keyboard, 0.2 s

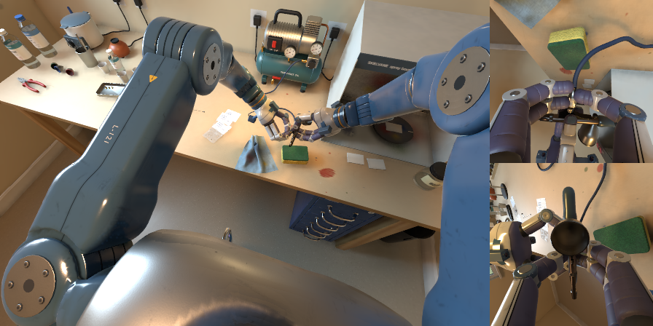R 168 533 438, -59 74 34, 66 67 -33, 1, tips 0 -8 145, 12 10 145, -12 10 145. L 145 569 445, 67 66 -34, 40 7 92, 1, tips 0 12 130, 12 -5 131, -12 -9 131. Camera 676, -1 86 51, 100 1 0

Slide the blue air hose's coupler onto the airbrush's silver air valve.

R> x1 L> d2 r2 x1
